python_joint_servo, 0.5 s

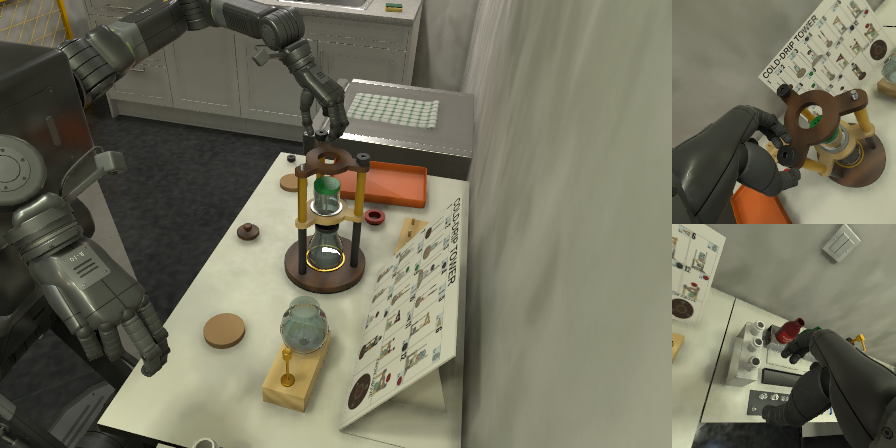R joints 83 62 -60 130 -116 105 -103, 399 -268 342, 0 0 -100, 94 -34 0, 69, tips 16 5 124, 21 90 125, 4 89 125, -10 40 66, -21 39 60. L joints 131 73 -125 109 90 -56 20, 464 348 322, 0 0 -100, -96 27 0, 35, tips 15 -22 124, 23 -71 125, 6 -72 125, -10 -40 66, -22 -39 59. Torso joints 381. Base. Camera 698 -570 803, -16 78 -61, 97 23 4
right.servo_j([1.443, 1.090, -1.049, 2.278, -2.018, 1.837, -1.793])
right.gripper.move(0.069)
right.move_thumb(0.016, 0.005, 0.124)
right.move_index(0.021, 0.090, 0.125)
right.move_middle(0.004, 0.089, 0.125)
right.move_ring(-0.010, 0.040, 0.066)
right.move_little(-0.021, 0.039, 0.060)
left.servo_j([2.295, 1.281, -2.181, 1.897, 1.571, -0.982, 0.349])
left.gripper.move(0.035)
left.move_thumb(0.015, -0.022, 0.124)
left.move_index(0.023, -0.071, 0.125)
left.move_middle(0.006, -0.072, 0.125)
left.move_ring(-0.010, -0.040, 0.066)
left.move_little(-0.022, -0.039, 0.059)
torso.move(0.381)
base.move(0.000, 0.000, 0.000)

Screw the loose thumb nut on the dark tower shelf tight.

right.servo_j([1.445, 1.089, -1.048, 2.277, -2.016, 1.838, -1.794])
right.move_thumb(0.015, 0.005, 0.124)
right.move_middle(0.004, 0.089, 0.126)
left.servo_j([2.126, 1.081, -2.001, 1.983, 1.184, -1.532, 1.587])
left.gripper.move(0.034)
left.move_index(0.023, -0.072, 0.125)
